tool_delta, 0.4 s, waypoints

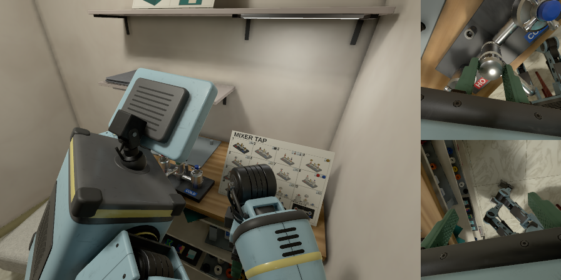R 83 470 284, 0 100 0, -33 0 -94, 110. L -139 547 753, 1 100 0, -2 0 -100, 38. Base. Camera 687, 1 51 86, 100 -1 0

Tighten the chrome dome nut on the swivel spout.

R500500500 L500500500501499502516 B500500500
